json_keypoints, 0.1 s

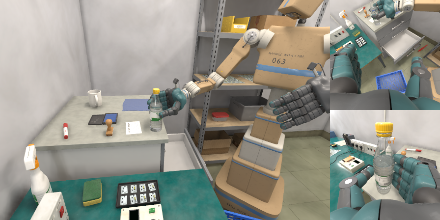R 765 -460 1001, 95 -20 -24, -21 -98 -1, 52, tips 0 -44 180, 43 34 183, 14 34 183, -14 34 183, -43 34 183. L 607 26 1104, 19 -78 -59, -98 -13 -14, 156, tips 0 97 180, 43 -93 183, 14 -93 183, -14 -93 183, -43 -93 183. Camera 1381 16 1362, -75 -52 -42, -59 81 4
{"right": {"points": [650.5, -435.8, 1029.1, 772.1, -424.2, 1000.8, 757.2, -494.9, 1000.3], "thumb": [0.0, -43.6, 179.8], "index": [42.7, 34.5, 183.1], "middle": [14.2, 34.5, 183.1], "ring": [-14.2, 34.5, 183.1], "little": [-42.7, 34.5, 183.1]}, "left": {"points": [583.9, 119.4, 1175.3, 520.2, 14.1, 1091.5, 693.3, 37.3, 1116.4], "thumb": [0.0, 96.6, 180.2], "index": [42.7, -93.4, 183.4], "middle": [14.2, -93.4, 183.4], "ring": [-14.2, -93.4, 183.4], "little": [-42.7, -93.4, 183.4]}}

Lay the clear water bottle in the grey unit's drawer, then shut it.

{"right": {"points": [640.0, -433.3, 1054.1, 760.6, -427.0, 1028.6, 750.0, -483.6, 1029.5], "thumb": [0.0, -31.6, 177.8], "index": [42.7, 29.2, 181.9], "middle": [14.2, 29.2, 181.9], "ring": [-14.2, 29.2, 181.9], "little": [-42.7, 29.2, 181.9]}, "left": {"points": [583.8, 119.4, 1175.3, 520.2, 13.9, 1091.5, 693.3, 37.1, 1116.7]}}
